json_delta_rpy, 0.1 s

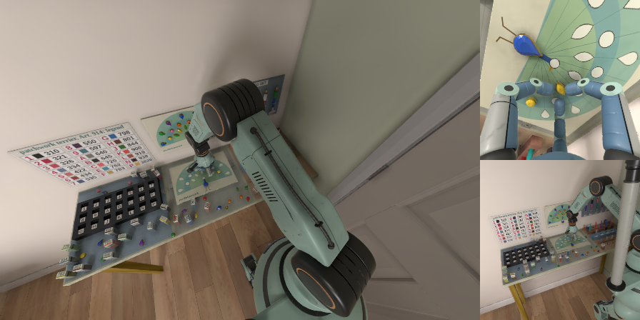R 521 146 820, 0 0 -100, 100 3 0, 20, tips 0 -18 132, 15 9 133, -16 9 133. Base. Camera 38 180 1532, 54 -25 -81, -42 -91 0

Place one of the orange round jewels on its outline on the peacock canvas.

{"arm": {"position": {"x": 0.0, "y": 0.0, "z": 3.5}, "grip": 0.15, "thumb": {"thumb_x": 0.0, "thumb_y": -1.4, "thumb_z": 0.5}, "index": {"index_x": 1.5, "index_y": 0.9, "index_z": -0.1}, "middle": {"middle_x": -1.4, "middle_y": 0.9, "middle_z": -0.1}}}
